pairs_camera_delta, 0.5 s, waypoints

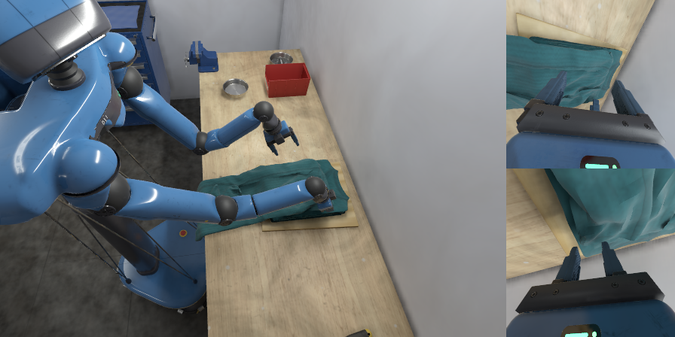R 307 144 1161, 43 35 83, -16 -88 45, 41. L 137 -90 1182, 45 51 74, 88 -41 -25, 85. Base. Camera 1991, 3 -58 -81

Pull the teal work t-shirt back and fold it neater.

R: position x=+6 y=+14 z=+19 rotation rx=+0.0 ry=-0.3 rz=-0.4 | L: position x=+0 y=+0 z=+0 | base forward=+0 left=+0 turn_left=+0.0
